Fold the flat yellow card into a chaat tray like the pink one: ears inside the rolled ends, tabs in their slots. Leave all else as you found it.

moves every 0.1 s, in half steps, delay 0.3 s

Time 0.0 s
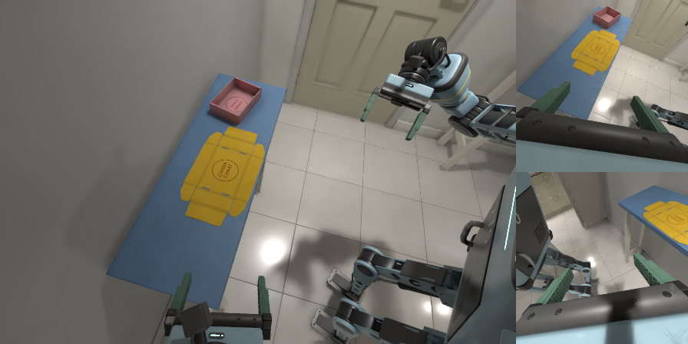C559 R591617355458552426414504552110e678630385 L494611265501564577600502497110e533570156

hold
B505500503
B517501510
B533503520
B546505528
B553505532
B553505531
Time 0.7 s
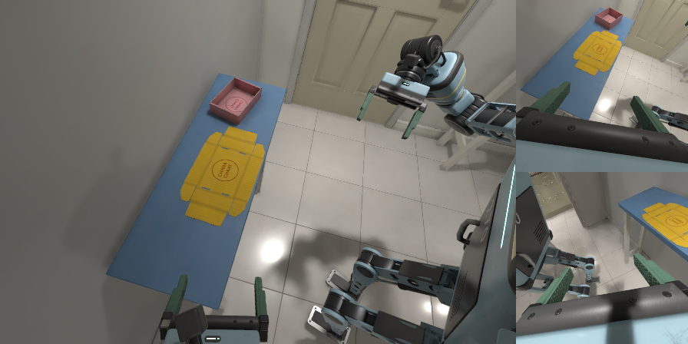C559 R587616356459552425413504550110e674630387 L491610264499563577600503499110e532570157

B545504527
B532503519
B516501510
hold
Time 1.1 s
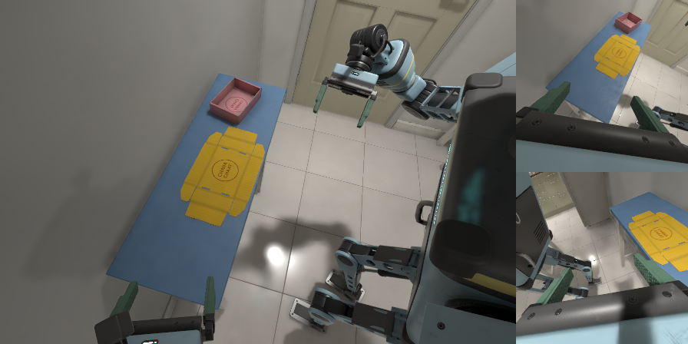C559 R557617364467552422409504542110e644630401 L471611263492564577600502508110e523570159

hold
hold
hold
hold
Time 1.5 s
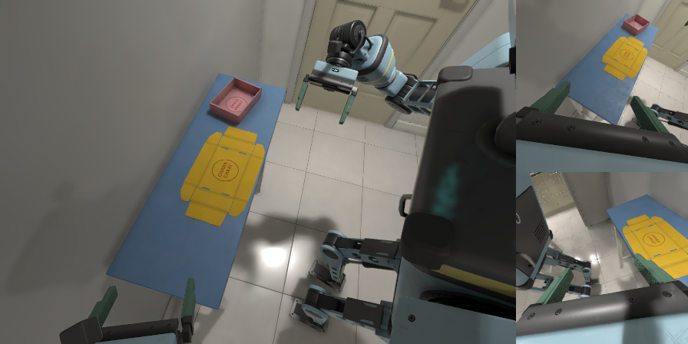C559 R549617365469552421408504539110e631630406 L466611262490564577599502511110e519570160

hold
hold
R482504501502500499460 L504506523497502499500
R462508501503498498460 L506512547497504499500
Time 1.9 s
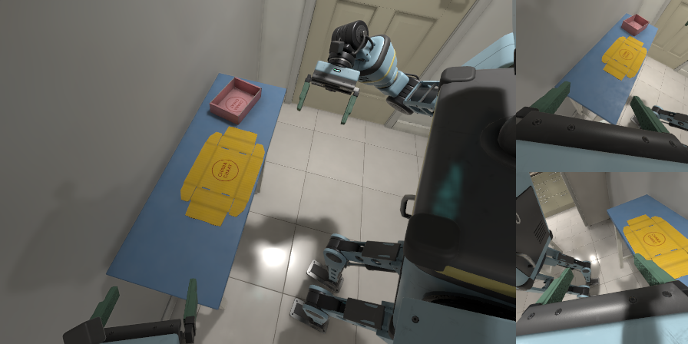C559 R550617364469552421408504539110e632630406 L466611262490564576599502511110e520570159

R446512502506498499460 L506516568496506500500
R439514502506498499460 L507518578493506499500
R432516501508500498460 L508522589493508499500
R426520502509500500460 L509526595493508499500
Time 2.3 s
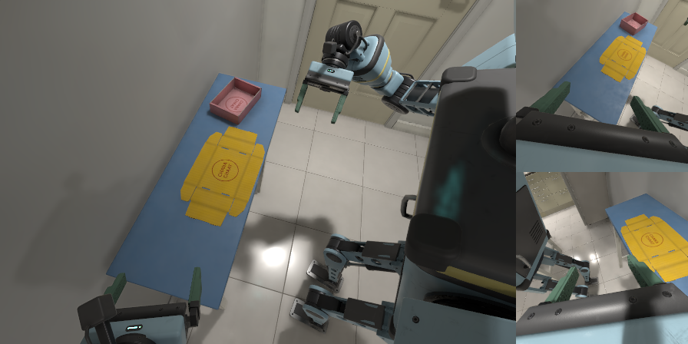C559 R545618364470554421408504538082e628630406 L467613268492565576600502509110e516576162

R423524501511498499472 L509528595493510499500
R424526499510498497500 L511528594490510499500e447548594
R425526496510498497500 L510530593490510499500
R425528496511498499500 L509532591491510500500
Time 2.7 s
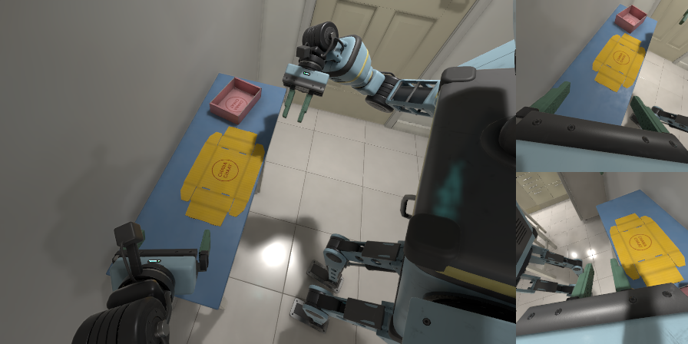C559 R529622365472559424407503537024e613629406 L469618288497569572600502502110e502599177

R426534495512498498500 L511536590490510499500
R428538494512498498500 L511538590490512499500
R431542490512498498500 L509542586488512500500
R436546487515496498500 L508546585488514500500
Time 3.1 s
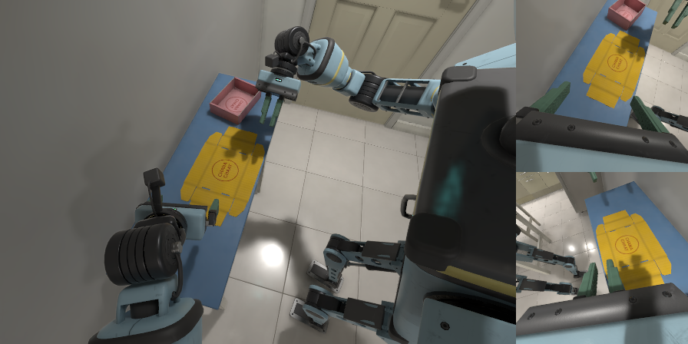C559 R513628364475566429406502535018e597627403 L471625308503574567600501494110e492608198

R441550485517496497500 L507550583488514500500
R446554482514498497500 L506554577486514499500
R458552482512498498500e462500468 L503558567486516499500
R471546484512498498500e472504474 L501556556488516500500
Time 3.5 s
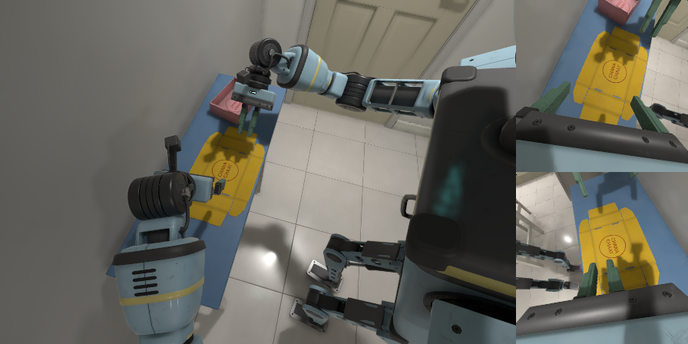C559 R498638362479573435405501532018e584624398 L473634327511580559599499484110e487612220

R482534487511498499500 L502544537490512499500
R488524491 L503530521493508499500
R494510494503500501500 L499514510
L499506503498500501500
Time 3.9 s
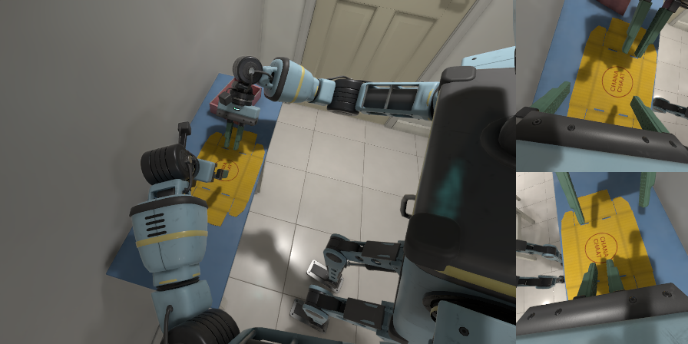C559 R490649358482580442405500530018e575623392 L474647341518585549596495473110e487613240

hold
hold
R504520500 L496502500
R508538498 L493504499
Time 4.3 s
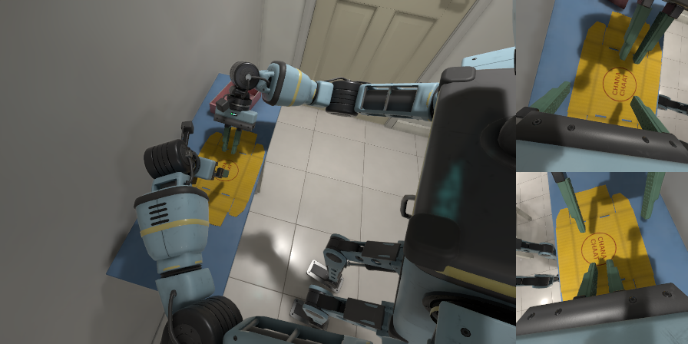C559 R489651357482581444405500530018e574623391 L474650343519587546595495471110e488613245

R506544499 L492504502
R499536498500498500500 L492502502
R491522489 L492502502
R485518476 L490506503
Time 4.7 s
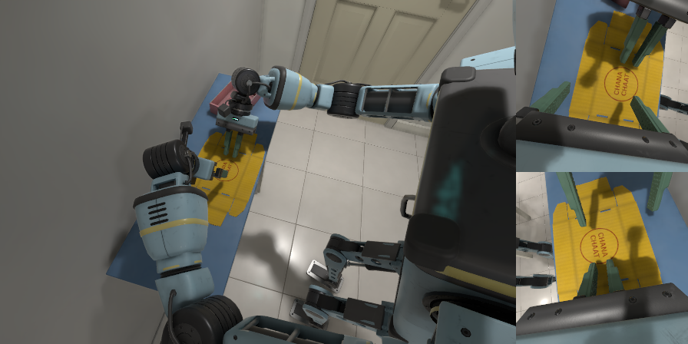C559 R490657357482581444405500530018e576626390 L473650343519587546596495471110e488613245

R480518468 L489506504
R481518465 L489504504
R482518467 L490504503500498500500
R483518469 L492504502
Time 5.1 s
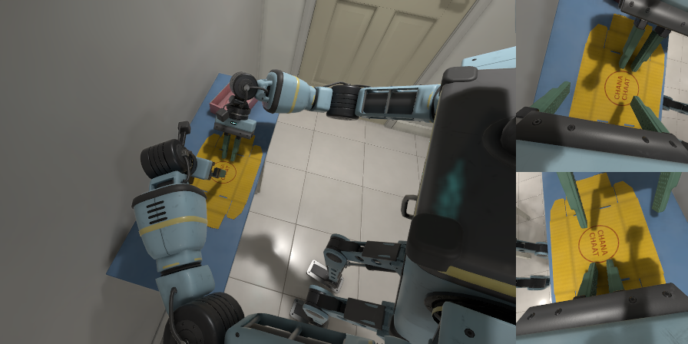C559 R488658354482580443404499529018e574625389 L472651344519587546596495471110e488613246

R488518479
L497502502
hold
hold
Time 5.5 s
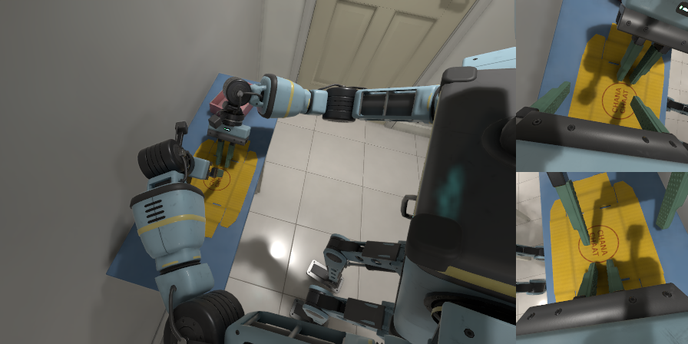C559 R484658348482581444404499529018e570625385 L470652344518587547596495472110e488613247

R503518496 L496514505
R503520498 L496530509
L498534508
L497524504
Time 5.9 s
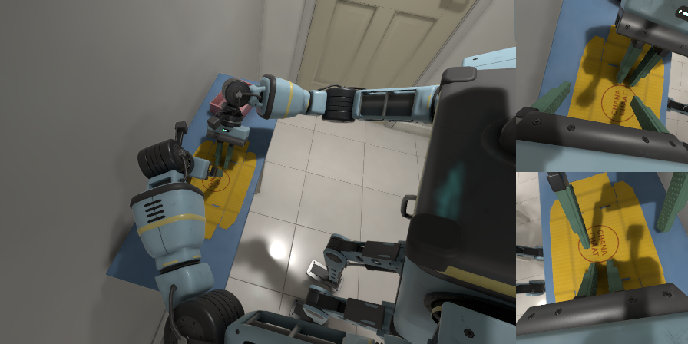C559 R484658348482581444404499529018e570625385 L470652344518587547596495472110e488613248

L498514501
hold
hold
R500530500 L512508493
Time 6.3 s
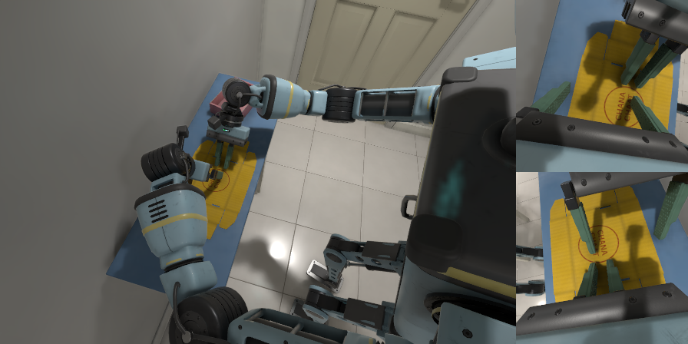C559 R484658348482580443404498529018e570625385 L469656345518586547596496472109e489614249

R498538501 L523504487
L520494491
L516484496
R497540504 L520472498
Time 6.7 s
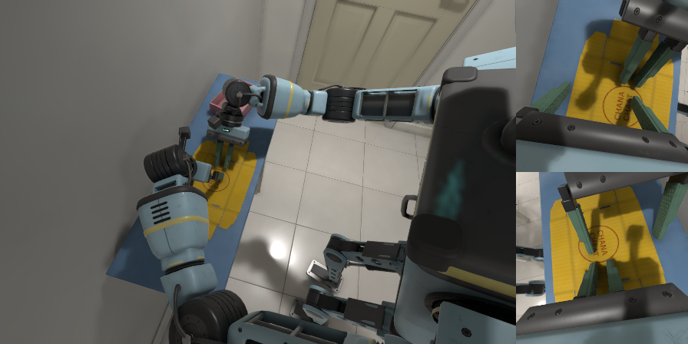C559 R484658348482580443404499529018e570625385 L471657345517587547596497472110e489615248

L518472499
L496500505
R497540502505504497500 L472534511
L484534509
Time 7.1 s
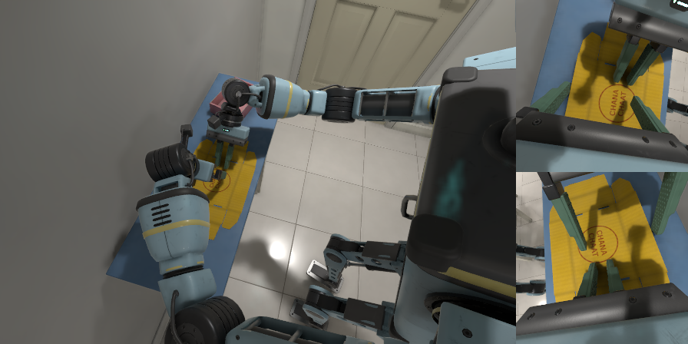C559 R484658348483579442404499528018e569624385 L473652343516587547596497473110e488614245

L511518499
L515496494500500496500
L510482494497500490500
L514476492
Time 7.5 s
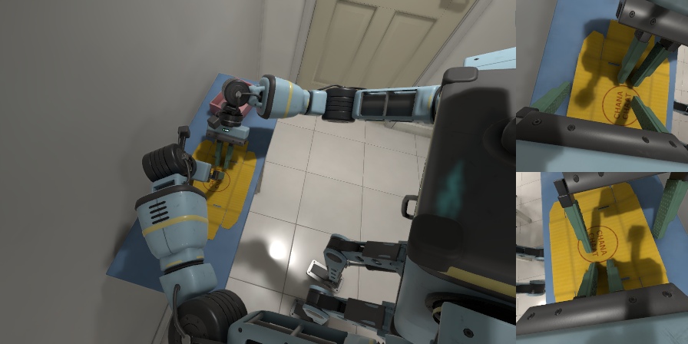C559 R484658348482580442404499528018e569624384 L471656344518587547596495472110e489614248

L518476488
L528482480497500499500
L535490476498500501500
L542498481
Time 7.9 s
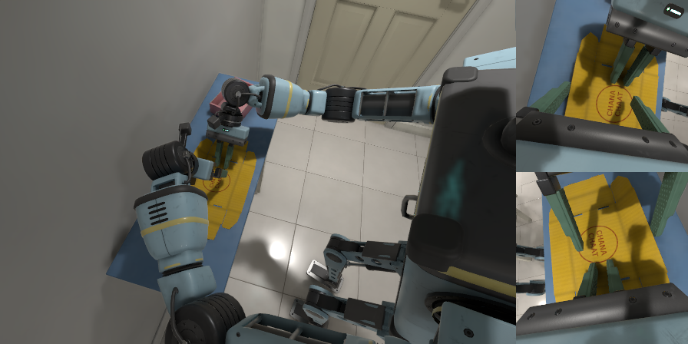C559 R484658348483580442404499528018e569624384 L474651344520586547596493472110e488614246

L544504485499500503500
L542508488499500503500
L537506489502500503500
L541506491501500506500
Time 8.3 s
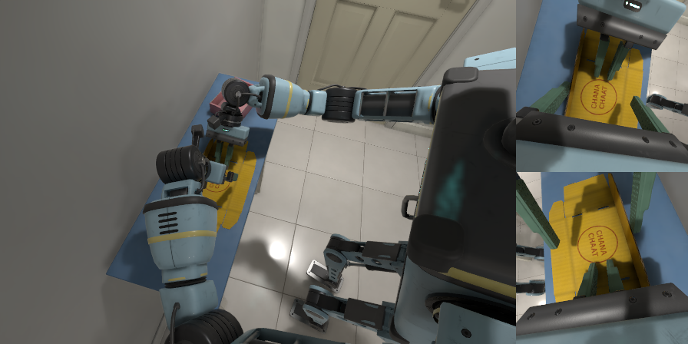C559 R484658348483580442404499528018e569624384 L482649339519586547596495472110e488615240

L542510493503500510500
L526522502503500510500
L507532508502500508500
L498534508
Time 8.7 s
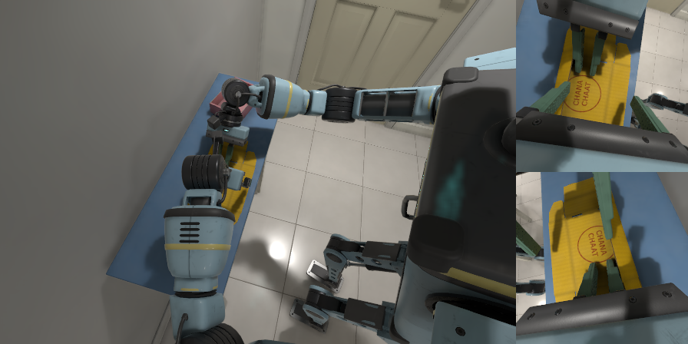C559 R484658348483580442404499528018e569624384 L491650337514587548596500472110e489617235

L496528505
L497518502
hold
hold
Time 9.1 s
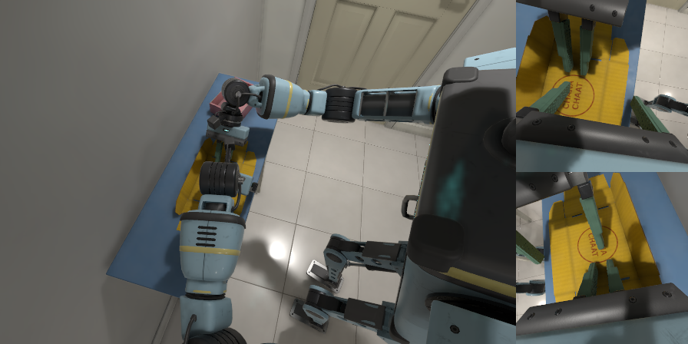C559 R484658348483580442404499528018e569624384 L494655337509586549596505472110e490620234

R504540503 L481506506500496500500
R505540502 L467504511500492500500
L467496511
R505542502 L480484509
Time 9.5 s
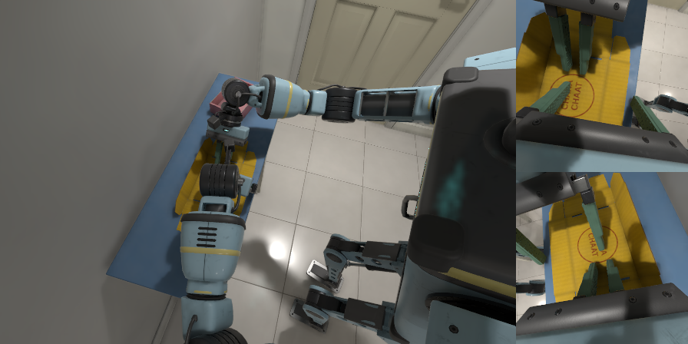C559 R484658348482580442404499528018e569624384 L494656337510586549596505472110e491621234

R507542501 L476470511
L478466510502496503500
L499494503
L524530498
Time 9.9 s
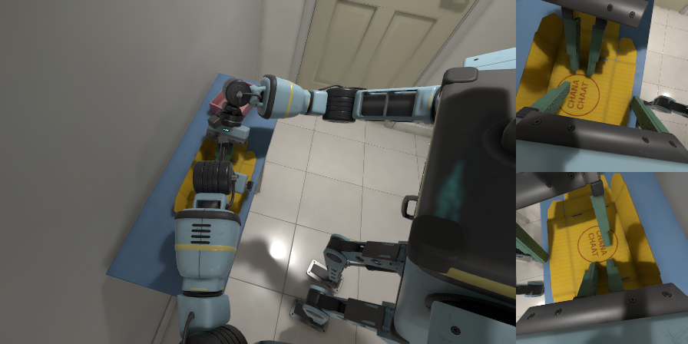C559 R483658348481580443404498529018e570625385 L491655338510587549596504474110e490620235

L513536499
L482516505501498502500
L476492506503500510500
L486474503505500518500
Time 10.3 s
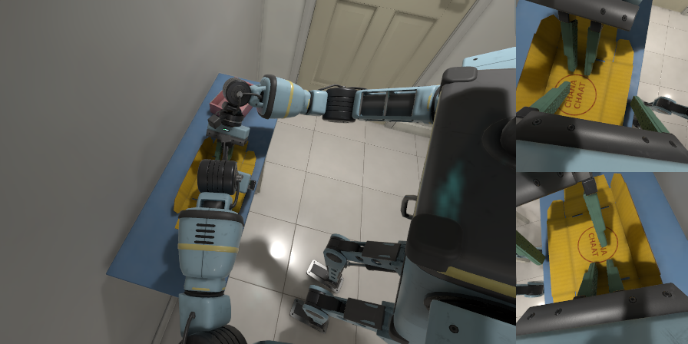C559 R483658348481579442404498529018e570625385 L493655338508587549597505475110e490620235

L482464501505498522500
L474464498503498519500
L462470498502500512500
L454482500502500508500
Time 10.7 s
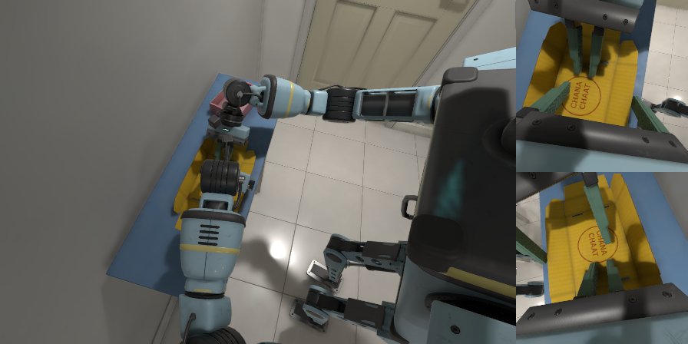C559 R483658348481579443404498529018e570625385 L490652339501586552596514476110e490620235

L453492506
L455498509499500503500
L456504508
L461506508
